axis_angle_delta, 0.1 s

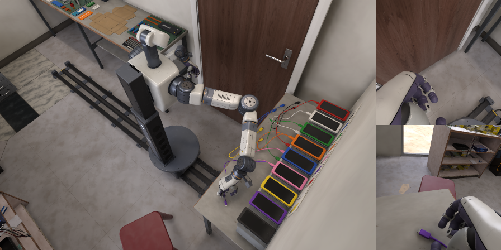R -127 -716 830, -21 -31 -93, -83 56 0, 12, tips 17 27 106, 18 66 108, 7 43 74, -10 40 66, -21 39 59. L 365 63 789, -51 -44 -74, -86 21 46, 14, tips 17 -26 106, 17 -67 108, 7 -43 74, -10 -40 66, -21 -39 60. Base. Camera -436 -925 2104, 31 45 -84, 72 -68 -10

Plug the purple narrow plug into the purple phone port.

right position: 0.0 0.0 -0.2; rotation: -0.72 0.69 0.02 0.1; gripper: 1.3; thumb: 0.0 0.0 0.0; index: 0.0 0.0 0.0; middle: 0.0 0.0 -0.1; ring: 0.0 0.0 -0.1; little: 0.0 0.0 0.0
left position: 0.0 0.0 0.0; gripper: 1.5; thumb: 0.0 0.1 0.1; index: 0.0 0.0 0.0; middle: 0.0 0.0 0.0; ring: 0.0 0.0 0.0; little: 0.1 0.0 -0.1
